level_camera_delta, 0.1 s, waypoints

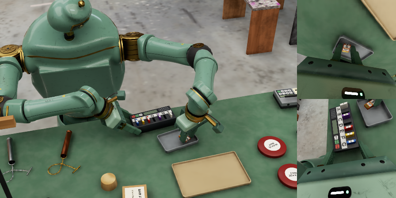R -90 920 992, 67 71 21, 30 0 -95, 70. L 88 919 924, -16 97 20, -79 0 -61, 27. Camera 1801, -3 63 77, 100 4 0

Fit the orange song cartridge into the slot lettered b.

R500500501499499500489 L500503500
